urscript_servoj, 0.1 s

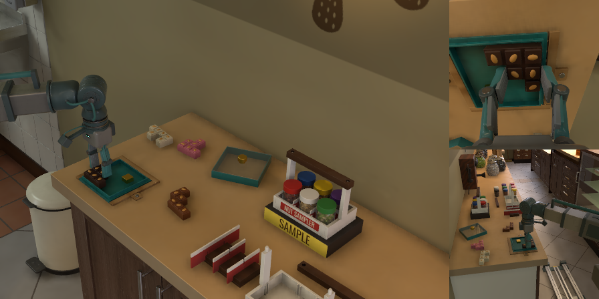R joints -50 95 74 74 0 -95 142, 436 468 38, 0 0 -100, -100 3 0, 47. Torso joints 599. Base. Camera 1672 -304 1023, -59 60 -54, 70 71 2
servoj([-0.8806, 1.6649, 0.074, 0.074, 0.0023, -1.6620, 2.4775])
rq_move(131)
set_torso([0.599])
set_base([0.000, 0.000, 0.0000])

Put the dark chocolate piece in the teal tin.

servoj([-0.8805, 1.6583, 0.074, 0.074, 0.0020, -1.6560, 2.4774])
rq_move(146)
